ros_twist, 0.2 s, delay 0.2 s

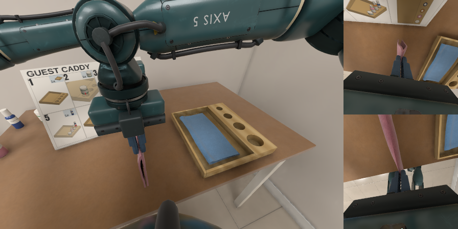R 291 66 183, 0 1 -100, 29 -96 -1, 4. L 480 125 185, 0 0 -100, 29 -96 0, 4. Base. Camera 116 -2 404, 79 -2 -61, -2 -100 0

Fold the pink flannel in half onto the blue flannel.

right_twist: {linear: {x: 0.000, y: 0.000, z: 0.000}, angular: {x: 0.00, y: 0.00, z: 0.00}}
right_gripper: {position: 0.000}
left_twist: {linear: {x: 0.000, y: 0.000, z: 0.000}, angular: {x: 0.00, y: 0.00, z: 0.00}}
left_gripper: {position: 0.000}
cmd_vel: {linear: {x: 0.000, y: 0.000}, angular: {z: 0.00}}
